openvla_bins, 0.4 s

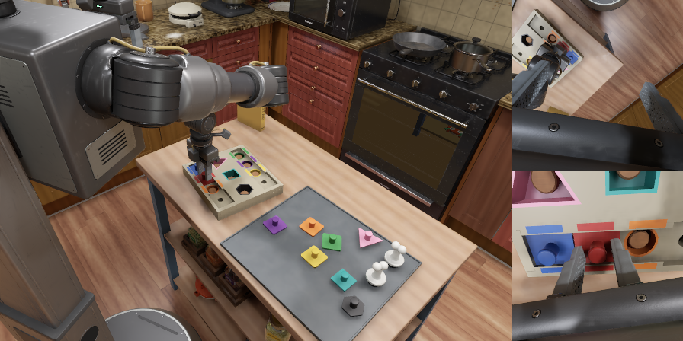R -171 10 1205, -2 77 64, 68 48 -56, 32. L -334 -290 874, -2 77 64, -92 -26 28, 110. Base. Camera 832, 2 -77 -64

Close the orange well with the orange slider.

128 124 124 128 128 128 74 128 128 128 128 128 128 255 128 128 128
